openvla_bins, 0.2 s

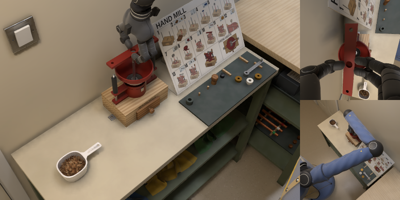R -54 -160 1201, -14 50 85, 66 69 -30, 23, tips 0 -24 159, 15 21 160, -15 21 159. Base. Camera 1095, 0 -63 -78

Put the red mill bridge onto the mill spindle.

129 133 133 130 127 129 13 128 128 128 128 128 128 128 128 128 128 128 128
